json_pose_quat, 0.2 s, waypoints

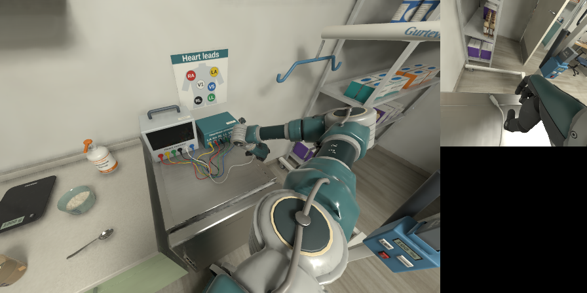R 259 -584 910, 15 -19 -97, -80 -60 0, 23, tips 16 21 106, 17 73 107, 6 43 74, -10 40 66, -22 39 59. Base. Head -53 44. Camera 100 -72 1470, 43 -57 -70, -80 -60 0
{"arm": {"position": [0.259, -0.584, 0.910], "rotation": [0.053, 0.888, -0.443, 0.111], "gripper": 0.023, "thumb": [0.016, 0.021, 0.106], "index": [0.017, 0.073, 0.107], "middle": [0.006, 0.043, 0.074], "ring": [-0.010, 0.040, 0.066], "little": [-0.022, 0.039, 0.059]}, "base": [0.000, 0.000, 0.000], "head": [-0.924, 0.772]}

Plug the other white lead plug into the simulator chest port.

{"arm": {"position": [0.273, -0.596, 0.898], "rotation": [0.046, 0.919, -0.373, 0.118], "index": [0.016, 0.074, 0.107], "middle": [0.006, 0.044, 0.074], "little": [-0.021, 0.039, 0.060]}}
